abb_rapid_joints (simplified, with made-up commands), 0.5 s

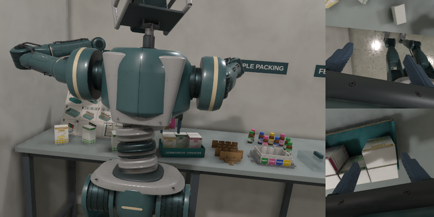R joints 102 24 -120 107 -86 63 64, 406 -79 122, 0 1 -100, -25 97 1, 79. L joints 109 72 -86 128 110 -103 51, 325 279 320, -1 -1 -100, -12 -99 1, 97. Torso joints 488. Base. Camera -714 -114 482, 97 7 -21, 9 -99 7
T_ROB_R: MoveAbsJ [102.0,24.4,-119.7,107.0,-85.8,62.9,64.4], v10, fine, tool0;
T_ROB_R: g_MoveTo 79.3;
T_ROB_L: MoveAbsJ [109.1,71.9,-86.1,127.5,109.5,-103.5,51.4], v10, fine, tool0;
T_ROB_L: g_MoveTo 97.4;
Set_torso [487.8];
Set_base [0.0,0.0,0.0];

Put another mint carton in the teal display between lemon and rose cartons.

T_ROB_R: MoveAbsJ [109.8,35.5,-115.8,116.2,-80.9,70.3,27.4], v200, fine, tool0;
T_ROB_R: g_MoveTo 90.3;
T_ROB_L: MoveAbsJ [96.7,64.0,-93.2,127.2,95.0,-90.1,23.2], v300, fine, tool0;
Set_torso [489.1];
Set_base [-0.1,-0.1,0.0];
